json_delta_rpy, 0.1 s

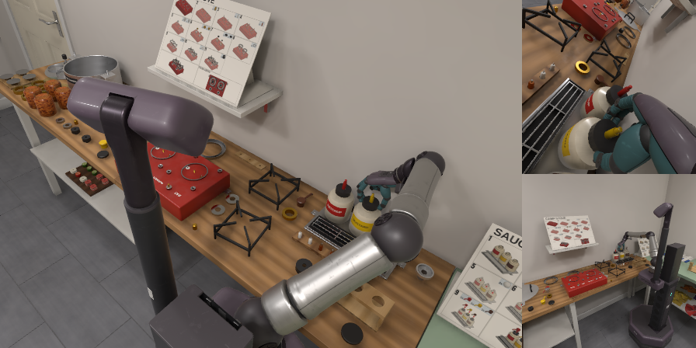R 630 -1 140, 0 0 -100, 1 100 0, 46, tips 15 15 124, 24 76 125, 6 76 125, -10 43 56, -22 42 51. Base. Camera -252 -216 942, 61 46 -65, 64 -77 5

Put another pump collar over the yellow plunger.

{"arm": {"position": {"x": 0.3, "y": 0.1, "z": -0.3}, "rotation": {"roll": 0.1, "pitch": 0.0, "yaw": -11.8}, "grip": 0.46}}
